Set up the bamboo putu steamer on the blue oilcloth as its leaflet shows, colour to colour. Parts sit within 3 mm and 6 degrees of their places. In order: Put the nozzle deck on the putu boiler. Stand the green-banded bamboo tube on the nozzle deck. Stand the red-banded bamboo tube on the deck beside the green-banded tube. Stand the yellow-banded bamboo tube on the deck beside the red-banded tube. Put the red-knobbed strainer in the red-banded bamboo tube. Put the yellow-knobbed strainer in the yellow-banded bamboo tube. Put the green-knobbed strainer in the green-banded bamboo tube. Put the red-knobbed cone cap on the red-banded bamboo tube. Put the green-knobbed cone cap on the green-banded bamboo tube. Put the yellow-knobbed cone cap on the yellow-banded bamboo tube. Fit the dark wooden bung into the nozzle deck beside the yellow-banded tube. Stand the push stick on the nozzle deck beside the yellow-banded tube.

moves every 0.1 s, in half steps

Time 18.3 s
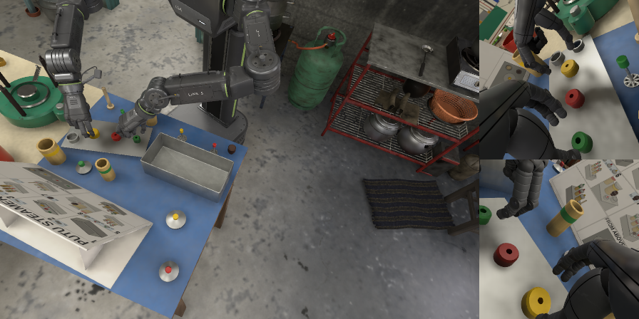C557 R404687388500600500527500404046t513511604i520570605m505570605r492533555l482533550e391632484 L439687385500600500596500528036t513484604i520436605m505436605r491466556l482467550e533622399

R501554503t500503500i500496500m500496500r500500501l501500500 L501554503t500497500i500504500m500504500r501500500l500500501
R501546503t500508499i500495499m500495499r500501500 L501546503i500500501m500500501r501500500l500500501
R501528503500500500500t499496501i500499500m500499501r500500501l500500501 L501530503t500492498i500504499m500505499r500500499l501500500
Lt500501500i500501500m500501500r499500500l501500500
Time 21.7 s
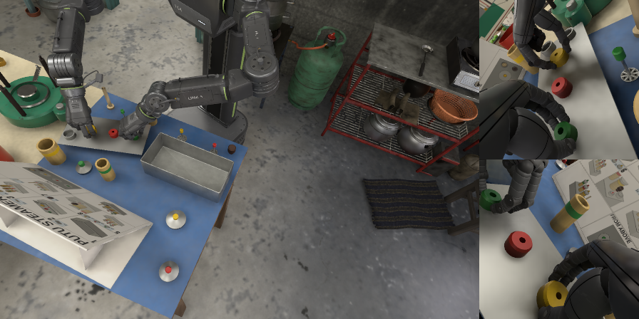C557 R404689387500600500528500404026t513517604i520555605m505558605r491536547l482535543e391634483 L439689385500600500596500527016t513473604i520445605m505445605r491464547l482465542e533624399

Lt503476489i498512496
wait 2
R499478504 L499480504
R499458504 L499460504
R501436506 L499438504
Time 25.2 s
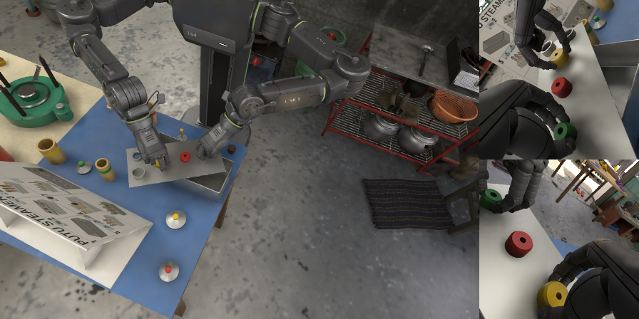C557 R468666349500600500559500419026t512517604i520555605m505558605r491536547l481535543e407620428 L502666358500600500581500558015t513473603i520445605m504445604r491464547l482465542e590614398

hold
hold
hold
hold
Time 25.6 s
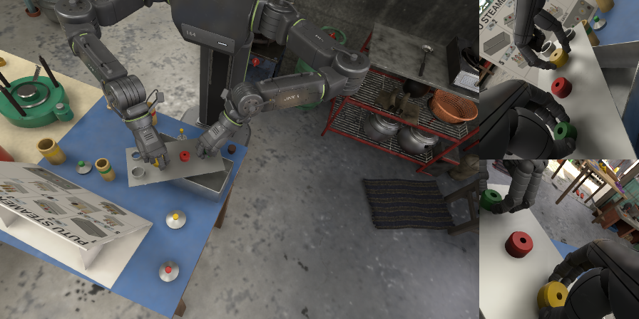C557 R467666350500600500559500419026t512517604i519555605m504558605r491536547l481535543e408620428 L500666359500600500581500558015t513473603i520445605m504445604r491464547l482465542e590614398

hold
Rm501483492
hold
hold
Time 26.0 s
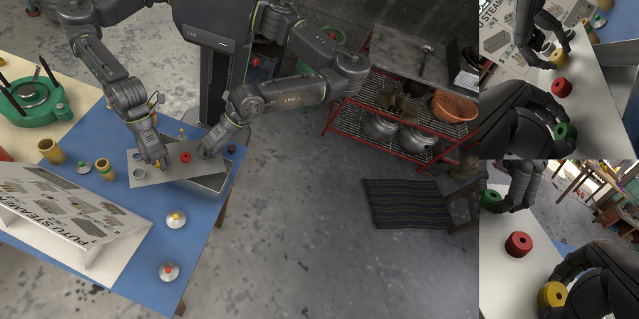C557 R467666349500600500559500419026t512517604i519555605m506558605r491536547l481535543e408620427 L501666359500600500581500558015t513473603i520445605m504445604r491464547l482465542e590614398

hold
R501498506500504500500 L503498499500504500500
R503498509500510500500 L506500499500510500500
R506500516500518500500 L511502495500518500500
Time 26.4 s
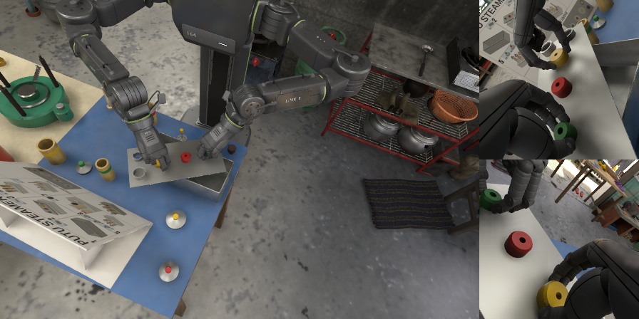C557 R467666349500600500557500418026t512517604i520555605m506558605r491536547l481535543e408620428 L501666359500600500582500557015t513473603i520445605m504446604r491464547l482465542e590614398

R507502522500524500500 L513504492499524502500
R509504526498530499500 L516504487497530501500
R511504527498534499500 L517506485497532501500
R512506528499536502500 L516506484498534499500
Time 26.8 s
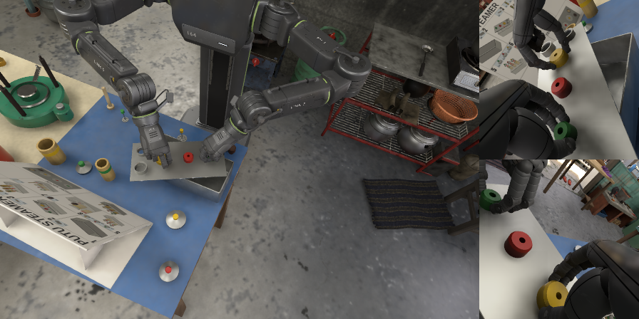C557 R469667352500600500544499410026t512517604i520555605m506558605r491536547l481535543e406618428 L504667357500600500590500544015t513473603i520445605m504445604r491464547l482465542e592616399

R514504529499536502500 L516506484500536500500
R516504530499536502500 L515506486500536500500
R516506530500536500500 L513508485499536502500
R516506530500536500500 L510506485497536501500
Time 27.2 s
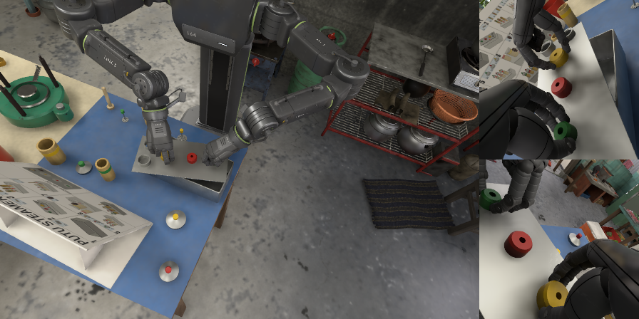C557 R471668356499600499526499403026t512517604i520555605m506557605r491536547l481535543e407617428 L506669354500600500597500526015t513473603i520445605m504446604r491464547l482465542e591618398

R516506530500536500500e516492491 L510506485497536501500
R515504527500534500500 L507506486498534499500
R515504525500530500500 L506506487500530500500
R512502521499524502500 L504504491500524500500
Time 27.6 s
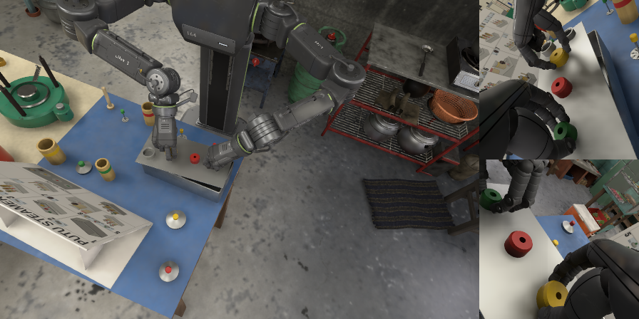C557 R474670360499600499508500400026t512517604i520555605m506557605r491536547l481535543e409616427 L507670351500600499600501507015t513473603i520445605m504446604r491464547l482465542e589620397

R509500516499518502500 L502502494500518500500
hold
R502498508500506500500
hold
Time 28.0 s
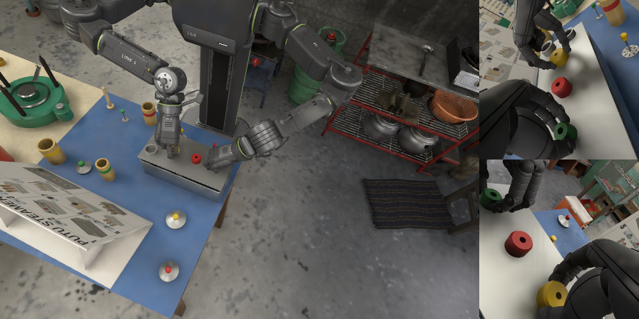C557 R475670362499600499500499400026t512517604i520555605m506557605r491536547l481535543e411616426 L508671350499600500600501499015t513473603i520445605m504446604r491464547l482465542e588621396

hold
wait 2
R498502503 L501502503
R498506503498500499500 L501508503
R498512503 L499512502498500499500e495500497
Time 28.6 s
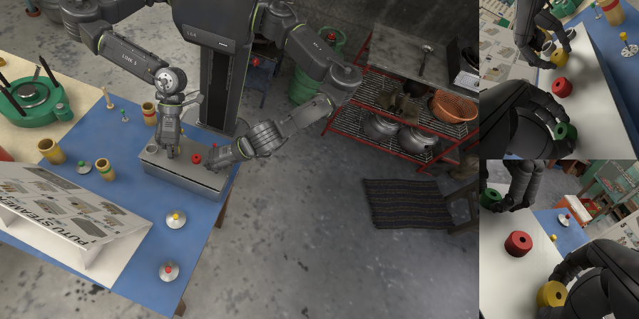C557 R475671362499600499499499400026t512517604i520555605m506557605r491536547l481535543e411617426 L508671350499600500600501499015t513473603i520445605m504445604r491464547l482465542e588622396

R498514503 L499514502e495500497
R498514503 L499514502
R498514503 L498514503t503476490i497513496
R498514503 L499514504
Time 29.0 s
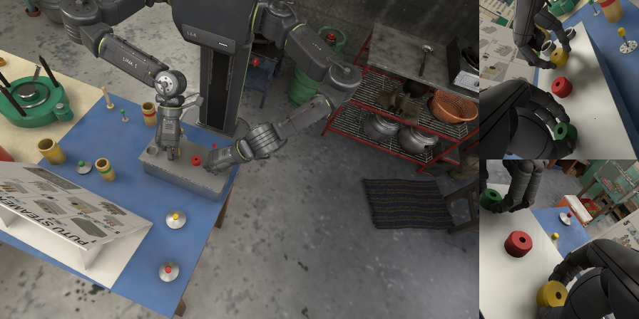C557 R475674362499600499499499400026t512517604i520555605m506557605r491536547l481535543e411618426 L508674350500600499600500499015t513473603i520445605m504445604r491464547l482465542e587622396

R499514504t502523494i499490497m499487494 L501514503500500500500t502482493i498510497m501510496
R499510504t500508498i500497499m499495498 L501510503t501494498i500504499m500504499
R499506504t500499500i500501500m500501500 L499506502t501500500i501500500m500499500
Rt500499500i499501500m500501500 Lt501501500i501499500
